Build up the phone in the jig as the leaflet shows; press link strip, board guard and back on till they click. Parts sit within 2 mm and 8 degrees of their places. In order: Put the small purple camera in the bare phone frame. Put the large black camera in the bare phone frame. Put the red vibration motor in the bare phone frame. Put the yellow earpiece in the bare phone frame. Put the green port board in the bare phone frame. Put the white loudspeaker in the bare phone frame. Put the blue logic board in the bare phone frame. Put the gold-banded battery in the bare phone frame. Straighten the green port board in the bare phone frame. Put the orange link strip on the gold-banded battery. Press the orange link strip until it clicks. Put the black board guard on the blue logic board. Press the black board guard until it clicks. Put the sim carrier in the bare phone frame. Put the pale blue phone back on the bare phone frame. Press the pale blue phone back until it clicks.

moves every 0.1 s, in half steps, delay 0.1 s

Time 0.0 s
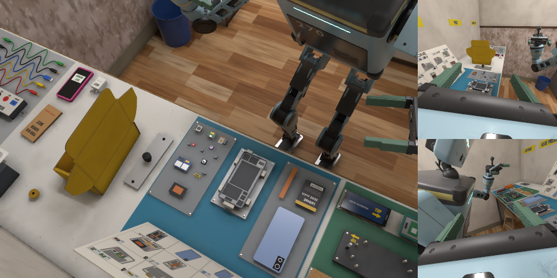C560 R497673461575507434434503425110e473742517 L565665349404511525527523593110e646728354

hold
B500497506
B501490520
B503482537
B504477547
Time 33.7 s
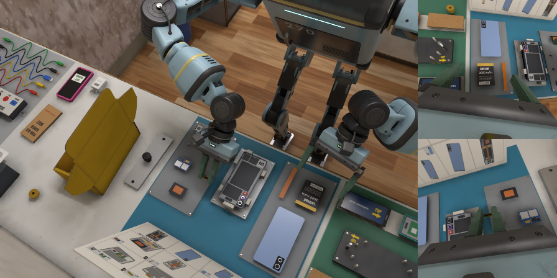C560 R477732347466576444415500553020e450671440 L549722339456576453427500568110e640718359

R556506449e553504452
R549510456498498499500
R531516470
R518520484500498500500
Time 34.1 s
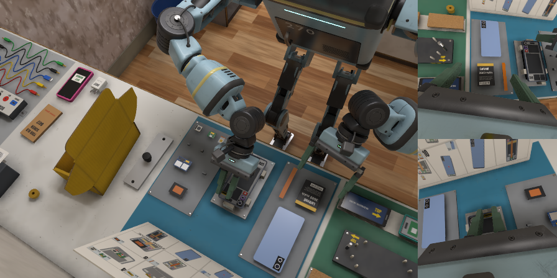C560 R489734337467576444414500551020e462672429 L549722339456576453427500568110e640718359

R507516494
R501512498
hold
hold
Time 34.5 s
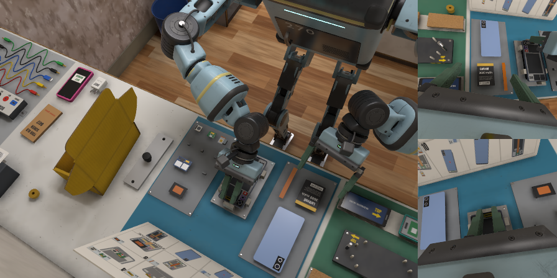C560 R490737335467576444414500551020e465675426 L549722339456576453427500568110e640718359

R499500502
hold
hold
R499504502
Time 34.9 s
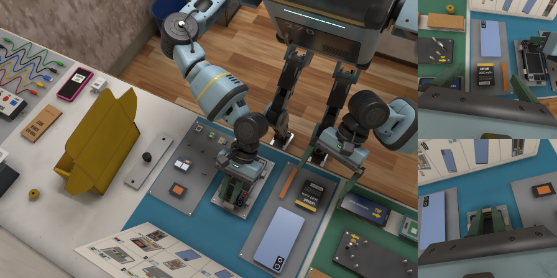C560 R490737335467576444414500551020e464675427 L549722339456576453427500568110e640718359

R499506502
R499508502
R498506499
R500504500
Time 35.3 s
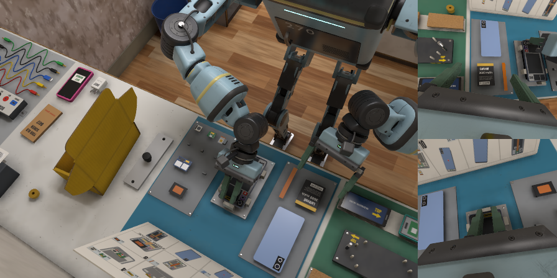C560 R490738336467576444414500551020e464676427 L549722339456576453427500568110e640718359

R500504500
hold
hold
hold
R500500500500500500504
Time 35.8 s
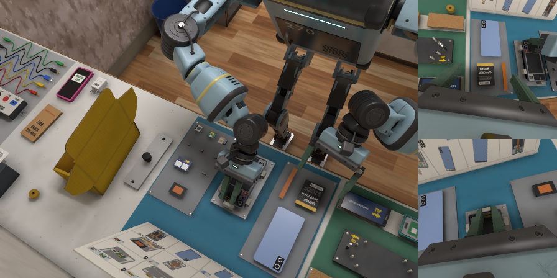C560 R490739336467576444414500551020e464676427 L549722339456576453427500568110e640718359

hold
hold
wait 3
R501488503500492500500
R500476504501484498509
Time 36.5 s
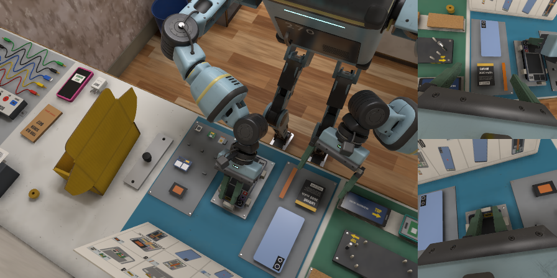C560 R490739336467576444414500551024e464676427 L549722339456576453427500568110e640718359

R499474511503470499500
R498478519505456498500
R496486527507448499500e449482549
R496490533507444499500e449486554
